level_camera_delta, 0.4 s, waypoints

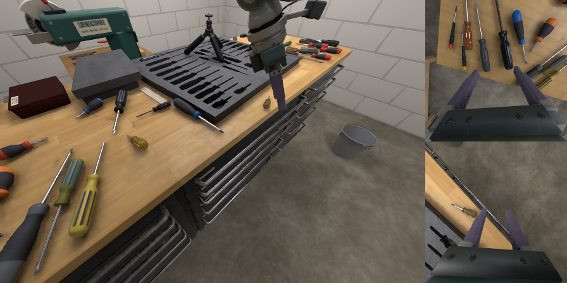R 174 206 325, 46 89 -5, -8 -1 -100, 43. L -414 159 -68, -3 100 8, 38 -6 92, 80. Camera 283, 0 76 66, 100 0 0

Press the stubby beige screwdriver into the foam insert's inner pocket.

R500502526502447491500
